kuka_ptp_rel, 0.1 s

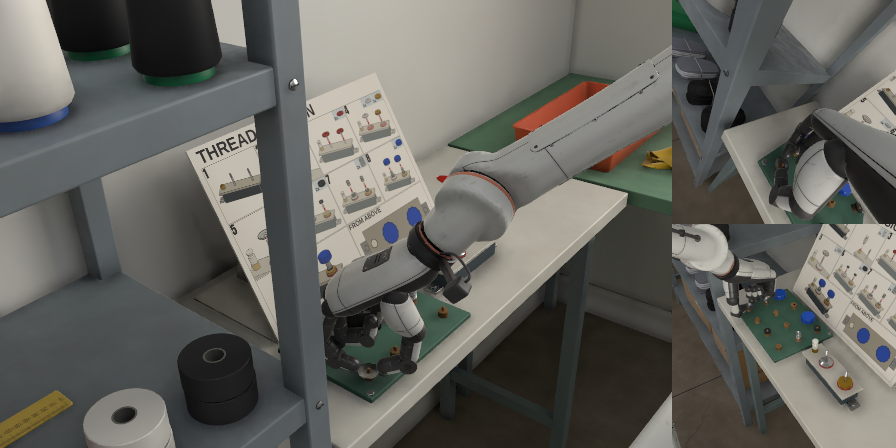R joints -31 -5 131 -7 19 -3, 474 275 16, 0 0 -100, 86 51 0, 9, tips 25 43 154, 26 86 156, 9 62 97, -14 57 87, -30 57 78. Torso joints 304. Base. Camera -41 831 656, 62 -62 -48, -72 -69 -5

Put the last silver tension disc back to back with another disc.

PTP_REL {A1 0.00, A2 -0.20, A3 -0.12, A4 -0.06, A5 0.37, A6 -0.13}
GRIP(0.0)
